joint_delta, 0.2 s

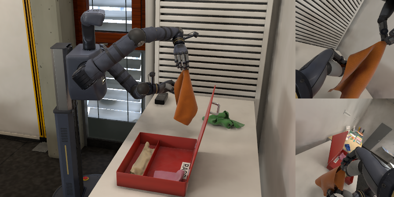R joints 129 -7 -125 59 99 -115 134, 591 -89 1202, 19 -27 -95, 2 -96 27, 0, tips 16 42 123, 21 54 125, 4 52 124, -12 48 122, -27 51 109. L joints 44 -4 -66 100 -48 -104 135, 573 -47 1056, 93 -24 -28, -30 -93 -20, 0, tips 15 -41 124, 22 -51 126, 4 -52 126, -13 -47 122, -27 -49 109. Torso joints 681. Base. Camera 482 -1882 1747, -5 92 -38, 100 6 0

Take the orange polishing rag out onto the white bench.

R504507503513499506503500t501514494i499489496m500496498r500500500l500501500 L500505500506503503496500t502480491i498512495m500506497r500500500l500499500 B500500500
